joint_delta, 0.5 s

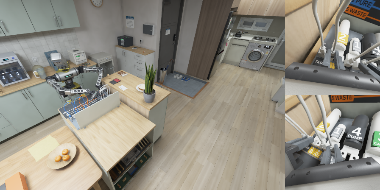R joints 78 -1 -97 62 -142 36 58, 621 144 60, 68 46 -57, 56 -83 -1, 13. L joints 87 45 -110 96 -155 54 92, 622 250 60, 80 13 -58, 15 -99 0, 13. Torso joints 350. Base. Camera 1972 -505 1151, -53 60 -60, 75 66 0

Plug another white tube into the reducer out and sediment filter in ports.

R501499502502493509506510 L500503503504496500501510 T502 B500500500
